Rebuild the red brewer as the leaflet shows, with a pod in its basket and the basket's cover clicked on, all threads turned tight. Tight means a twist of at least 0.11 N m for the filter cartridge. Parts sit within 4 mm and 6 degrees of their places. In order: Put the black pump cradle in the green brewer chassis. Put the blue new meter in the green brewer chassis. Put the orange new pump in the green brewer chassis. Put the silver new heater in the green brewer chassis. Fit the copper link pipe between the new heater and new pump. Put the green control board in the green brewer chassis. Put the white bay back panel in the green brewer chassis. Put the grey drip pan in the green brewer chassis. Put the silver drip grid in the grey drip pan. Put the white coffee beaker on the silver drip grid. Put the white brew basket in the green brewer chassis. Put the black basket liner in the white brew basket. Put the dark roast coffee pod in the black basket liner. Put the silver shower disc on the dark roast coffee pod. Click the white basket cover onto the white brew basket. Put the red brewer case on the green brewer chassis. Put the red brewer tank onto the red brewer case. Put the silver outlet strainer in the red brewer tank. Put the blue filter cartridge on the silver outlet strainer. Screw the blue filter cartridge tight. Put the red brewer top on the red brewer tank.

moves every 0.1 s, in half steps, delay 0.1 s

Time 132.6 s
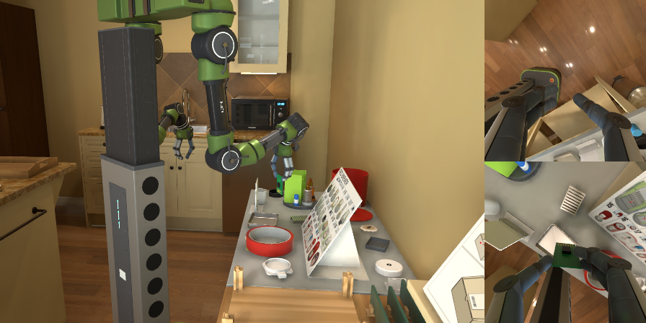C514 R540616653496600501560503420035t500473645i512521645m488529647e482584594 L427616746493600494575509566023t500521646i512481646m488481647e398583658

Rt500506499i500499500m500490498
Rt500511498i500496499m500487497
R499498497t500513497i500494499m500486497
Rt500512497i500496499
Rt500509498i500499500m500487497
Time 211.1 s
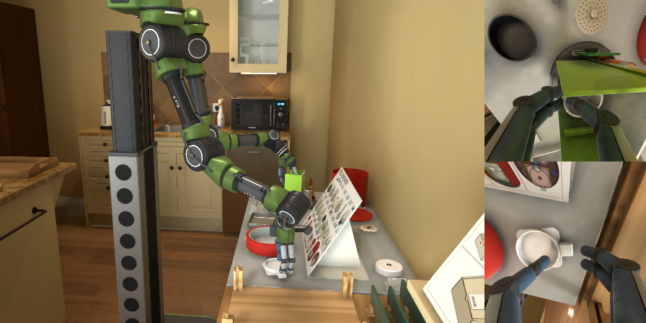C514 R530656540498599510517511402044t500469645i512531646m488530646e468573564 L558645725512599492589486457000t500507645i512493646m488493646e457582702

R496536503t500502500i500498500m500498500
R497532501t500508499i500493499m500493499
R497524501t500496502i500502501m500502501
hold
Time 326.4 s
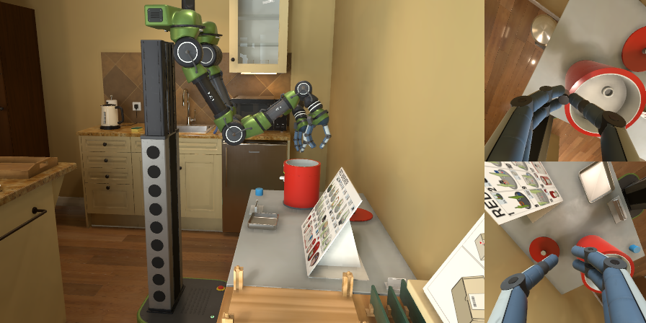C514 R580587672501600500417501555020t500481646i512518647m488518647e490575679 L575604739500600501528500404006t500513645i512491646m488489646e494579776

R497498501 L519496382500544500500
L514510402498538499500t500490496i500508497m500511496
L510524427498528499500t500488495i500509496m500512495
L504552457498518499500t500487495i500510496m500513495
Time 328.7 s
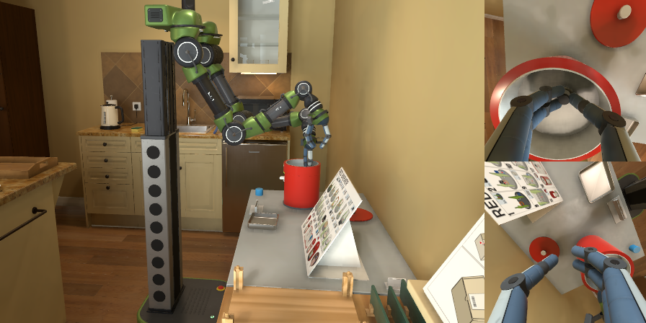C514 R580587672501600500417501555020t500481646i512518647m488518647e490575679 L579621716501600502498502400006t500513645i512491646m488489646e500574767

Lt500490496i500509496m500512495
Lt500488495i500510496m500513495
Lt500487495
Lt500493497i500505498m500507497
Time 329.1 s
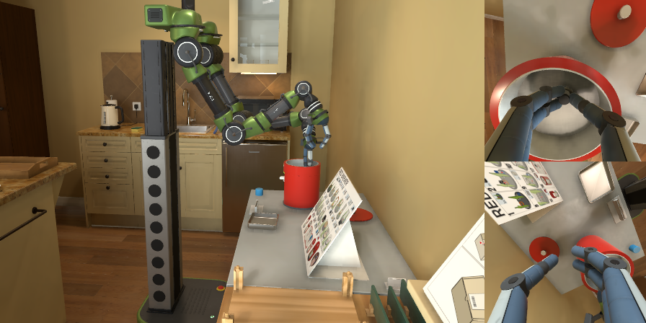C514 R580587672501600500417501555020t500481646i512518647m488518647e490575679 L579621716501600502498502400006t500513645i512491646m488489646e500574767

L498496499t500501500i500499500m500500501
Lt500502500i500498500m500498500
L497494501t500503500i500497500m500497500
L497488501t500503500i500496500m500496500
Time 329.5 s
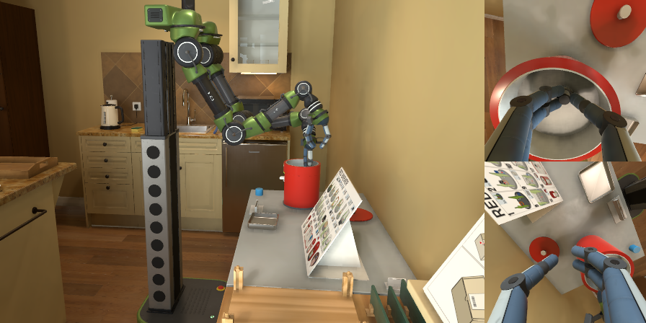C514 R580587672501600500417501555020t500481646i512518647m488518647e490575679 L579621716501600502498502400009t500515645i512490646m488488646e500574767

L497478501t500503500
L496454503i500495500m500497500
L493422505i500495500m500497500
L479396514
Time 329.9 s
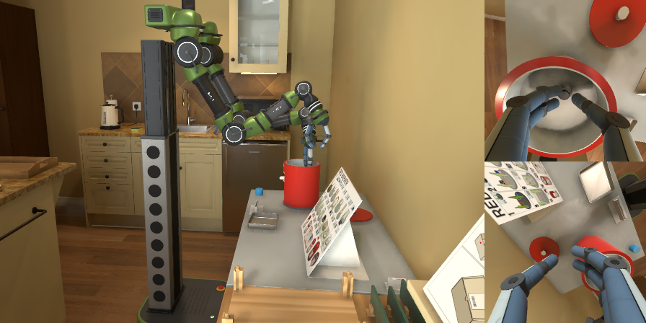C514 R580587672501600500417501555020t500481646i512518647m488518647e490575679 L579618716501600502498502400016t500518645i512486646m488484646e500574767

L459384528500502500500
L434396545
L413424561499504502500i500499500
L399472570501504503500
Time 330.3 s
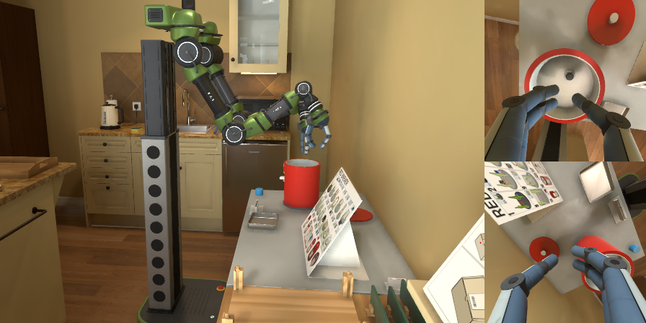C514 R580587672501600500417501555020t500481646i512518647m488518647e490575679 L573599721502600501497501400020t500519645i512482646m488482646e497576770

L397524571501506503500i500500501
L402566569
L407592565501504503500
L410600562499504502500
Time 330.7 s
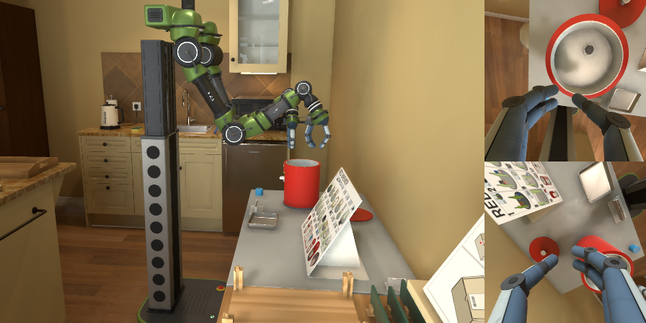C514 R580587672501600500417501555020t500481646i512518647m488518647e490575679 L556603732502600501494501400020t500519645i512482647m488482646e480583778

L411604560499504502500
L413604561499504502500
L412604559499504502500
L414604559499504502500
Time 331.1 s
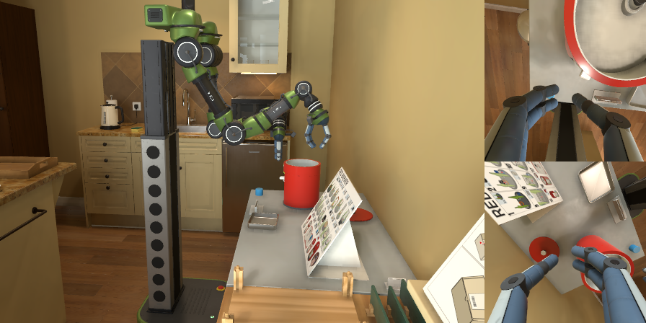C514 R580587672501600500417501555020t500481646i512518647m488518647e490575679 L542620743501600500492501400020t500519645i512482647m488482646e461587785

L412604559500504500500
L418606555500504500500
L428610549500504500500
L446602535
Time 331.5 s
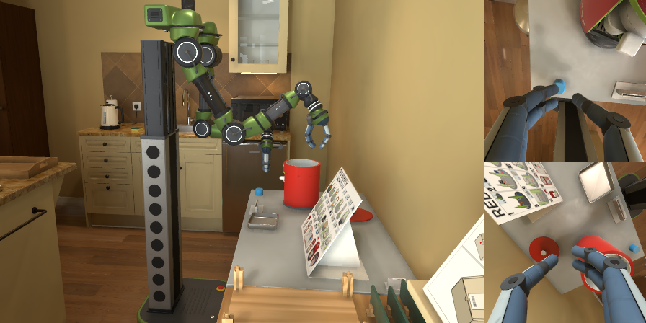C514 R580587672501600500417501555020t500481646i512518647m488518647e490575679 L530635751500600500490500401020t500519645i512482647m488482646e448586789

L467582521
L484552510
L494526504
hold
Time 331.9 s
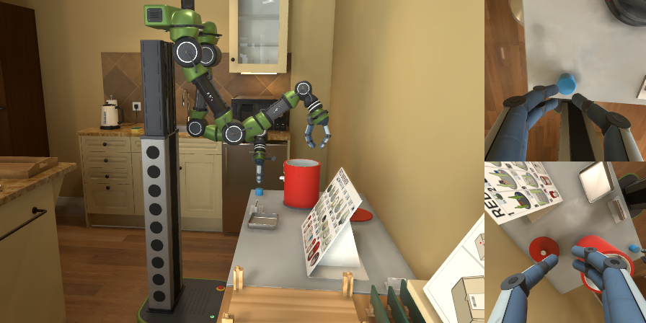C514 R580587672501600500417501555020t500481646i512518647m488518647e490575679 L523650756500600500489500401020t500519645i512482647m488482646e441585790

hold
hold
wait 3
L499504497t500509500i500491499m500491500
L499510497t500517500i500484499m500484500
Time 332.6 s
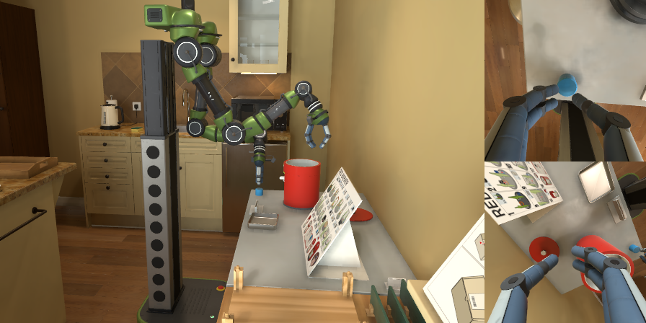C514 R580587672501600500417501555020t500481646i512518647m488518647e490575679 L523651756500600500489500401020t500519645i512482647m488482646e441585790

L500520496500502500500i500485500m500485500
L500526496
L500534496t500503500
L499536497
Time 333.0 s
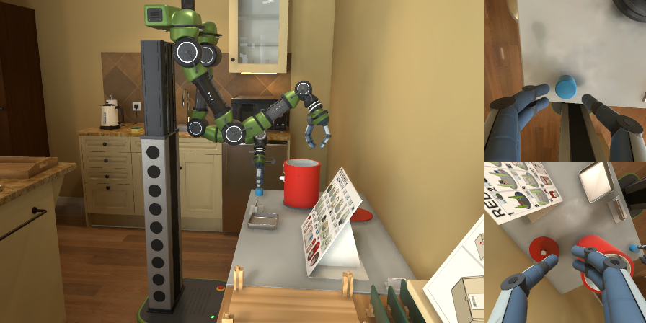C514 R580587672501600500417501555020t500481646i512518647m488518647e490575679 L523654755500600500488500401050t500535645i512467646m488467647e441586790

L499534497
L498526499
hold
hold
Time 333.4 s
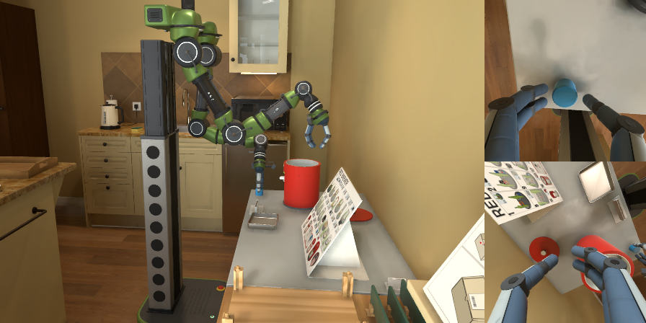C514 R580587672501600500417501555020t500481646i512518647m488518647e490575679 L523660755500600500488500401052t500535645i512466647m488466647e443586789

hold
hold
Lt500495500i500505500m500505500
hold
Li500505500m500505500
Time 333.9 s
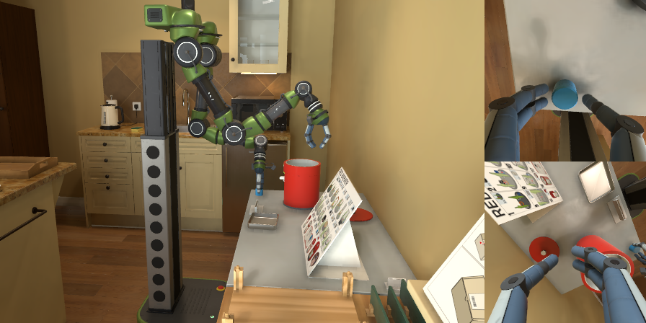C514 R580587672501600500417501555020t500481646i512518647m488518647e490575679 L523661755500600500488500401046t500532645i512469647m488469647e443586789

Lt500495500i500505500m500505500
Li500505500m500505500
Lt500496500i500505500m500505500
Lt500496500i500505500m500505500
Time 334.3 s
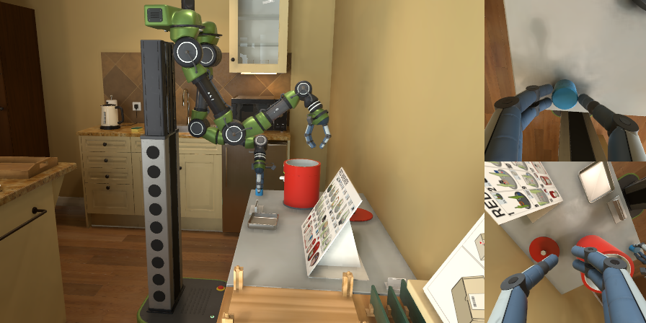C514 R580587672501600500417501555020t500481646i512518647m488518647e490575679 L523661755500600500488500401036t500528645i512474647m488474647e443586789

Lt500496500i500505500m500505500
L498500499t500499500i500501500m500501500
Lt500494498i500505498m500504498
Lt500488496i500510497m500509497
Lt500484494i500513496m500512496
L497494501t500485495
L497484501i500513496m500513496
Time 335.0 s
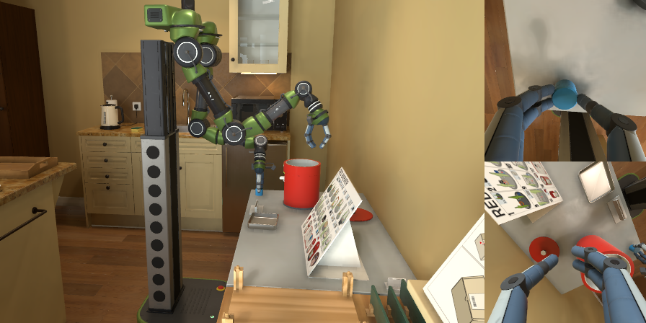C514 R580587672501600500417501555020t500481646i512518647m488518647e490575679 L523661755500600500488500401032t500525645i512476647m488476646e443586789

L498460499
L499430497500498500500
L503398495500494500500
L505376491500490500500
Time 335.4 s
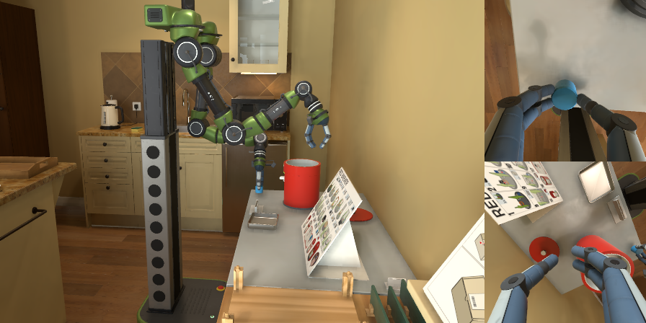C514 R580587672501600500417501555020t500481646i512518647m488518647e490575679 L523656755500600500488500401031t500525644i512476646m488476646e442586790

L510366485500484500500
L518362478500480500500
L528362472500474500500
L538364465500470500500
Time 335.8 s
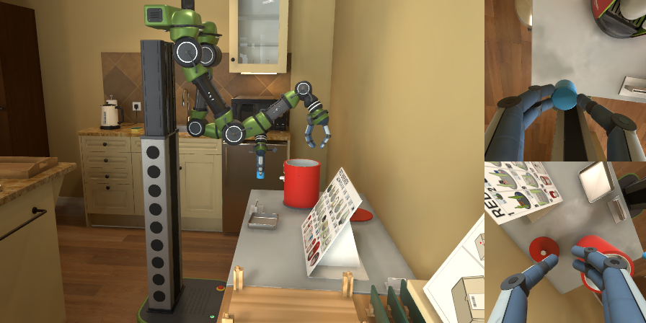C514 R580587672501600500417501555020t500481646i512518647m488518647e490575679 L525634753500600500496500400031t500525644i512476646m488476646e442586790

L550372458499466502500
L563380451499464502500
L578402443500460500500
L592428434500454500500
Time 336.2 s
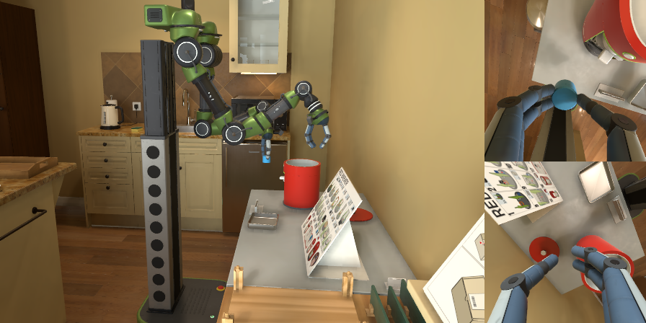C514 R580587672501600500417501555020t500481646i512518647m488518647e490575679 L533613746500600500514500401031t500525644i512476646m488476646e453587788

L603456429500452500500
L610476425500450500500
L614490425499450497500
L617496425499450497500
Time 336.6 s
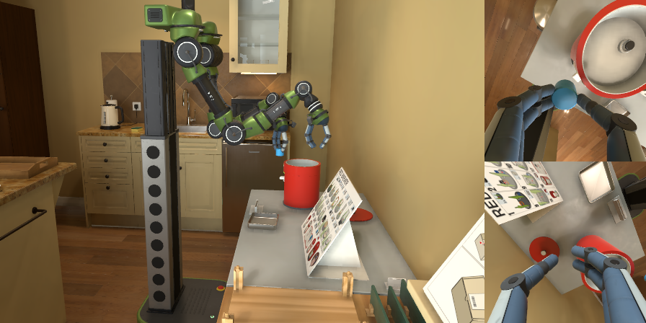C514 R580587672501600500417501555020t500481646i512518647m488518647e490575679 L552603733499600500544501410031t500525644i512476646m488476646e475585778

L618500426499450497500
L616500426499450497500
L600512436499458497500
L572530456499470497500
